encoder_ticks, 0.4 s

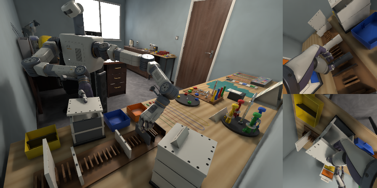R joints 72 -17 -93 84 22 -67 -113, 484 334 960, 72 70 3, 6 -2 -100, 5, tips 11 38 125, 22 58 126, 4 57 127, -12 68 122, -28 71 109. L joints 56 82 -66 53 130 -69 -80, 459 662 876, 0 0 -100, -78 62 0, 17, tips 15 -31 125, 23 -63 125, 6 -63 126, -10 -40 66, -21 -39 59. Torso joints 659. Base. Camera 956 738 1314, -87 -21 -44, -27 96 8
2865,1854,992,3006,2296,1291,758,5,11,38,125,22,58,126,4,57,127,-12,68,122,-28,71,109,2681,2985,1296,2648,3525,1263,1137,17,15,-31,125,23,-63,125,6,-63,126,-10,-40,66,-21,-39,59,659,0,0,2048

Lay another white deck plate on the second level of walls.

2860,1888,994,3024,2313,1352,735,0,12,55,118,22,53,125,5,46,122,-12,68,122,-28,71,109,2681,2986,1296,2650,3525,1263,1138,17,15,-31,125,23,-63,126,6,-63,126,-10,-40,66,-21,-39,59,660,0,0,2048
